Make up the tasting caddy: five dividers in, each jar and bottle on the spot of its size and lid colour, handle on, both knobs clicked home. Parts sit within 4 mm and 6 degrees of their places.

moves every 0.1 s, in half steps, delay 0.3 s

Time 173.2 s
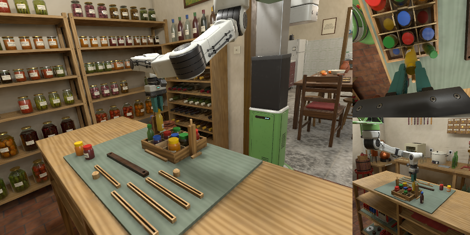C517 R476566487500600500426500432021e513508412

hold
R502504500500500502500
R502512500
R502522500
R502532500
R500538500
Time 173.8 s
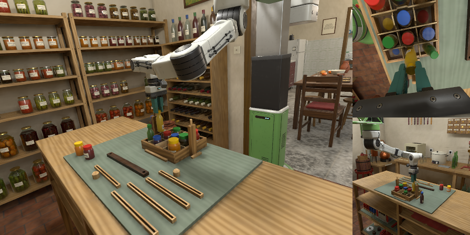C517 R476567486499600500426499432021e513509412

R500540500
R500534500499500502500
R500528502e503508503
R500520500e500504502
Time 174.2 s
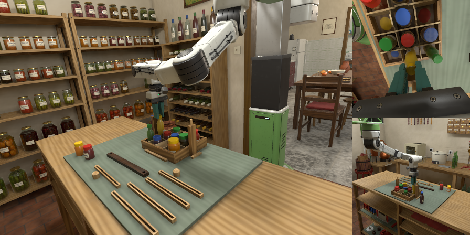C517 R476575486499600500426500432021e515513413

R500512500e500502502
R502506500
R500502500500500500510
R500502500500500500508
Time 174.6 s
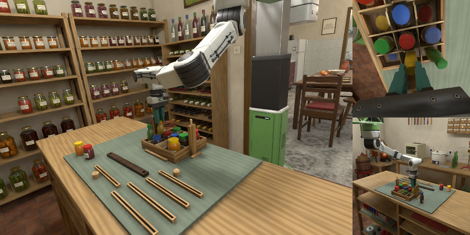C517 R476580486498600500426499432021e516514414

hold
hold
hold
hold
